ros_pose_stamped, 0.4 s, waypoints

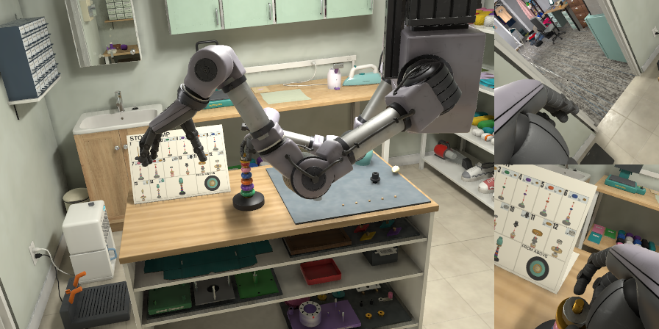R 605 -319 202, 32 17 -93, 36 -93 -5, 20, tips 16 22 108, 23 71 109, 5 43 74, -11 40 66, -27 38 59. L 592 425 535, 0 0 -100, -100 0 0, 96, tips 15 12 123, 26 -105 124, 5 -106 125, -16 -106 122, -40 -102 103. Base. Camera 254 1270 901, 19 -89 -41, -98 -18 -8
right_pose: {position: {x: 0.6046, y: -0.3188, z: 0.2022}, orientation: {x: -0.967, y: -0.177, z: -0.176, w: 0.058}}
right_gripper: {position: 0.0199}
right_thumb: {thumb_x: 0.0156, thumb_y: 0.0222, thumb_z: 0.1081}
right_index: {index_x: 0.0231, index_y: 0.0712, index_z: 0.1095}
right_middle: {middle_x: 0.0050, middle_y: 0.0432, middle_z: 0.0738}
right_ring: {ring_x: -0.0113, ring_y: 0.0400, ring_z: 0.0660}
right_little: {little_x: -0.0271, little_y: 0.0377, little_z: 0.0594}
left_pose: {position: {x: 0.5925, y: 0.4249, z: 0.5353}, orientation: {x: 0.707, y: -0.707, z: 0.000, w: 0.000}}
left_gripper: {position: 0.0960}
left_thumb: {thumb_x: 0.0150, thumb_y: 0.0120, thumb_z: 0.1231}
left_index: {index_x: 0.0259, index_y: -0.1054, index_z: 0.1244}
left_middle: {middle_x: 0.0050, middle_y: -0.1062, middle_z: 0.1253}
left_ring: {ring_x: -0.0161, ring_y: -0.1064, ring_z: 0.1217}
left_little: {little_x: -0.0397, little_y: -0.1020, little_z: 0.1032}
base: {forward: 0.0000, left: 0.0000, turn_left: 0.000}

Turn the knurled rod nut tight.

right_pose: {position: {x: 0.6061, y: -0.3178, z: 0.2035}, orientation: {x: -0.783, y: -0.593, z: -0.135, w: 0.133}}
right_gripper: {position: 0.0201}
right_thumb: {thumb_x: 0.0157, thumb_y: 0.0222, thumb_z: 0.1081}
right_index: {index_x: 0.0238, index_y: 0.0715, index_z: 0.1098}
right_middle: {middle_x: 0.0050, middle_y: 0.0433, middle_z: 0.0735}
right_ring: {ring_x: -0.0113, ring_y: 0.0400, ring_z: 0.0661}
right_little: {little_x: -0.0271, little_y: 0.0377, little_z: 0.0595}
left_pose: {position: {x: 0.5926, y: 0.4245, z: 0.5349}, orientation: {x: 0.707, y: -0.707, z: 0.000, w: 0.000}}
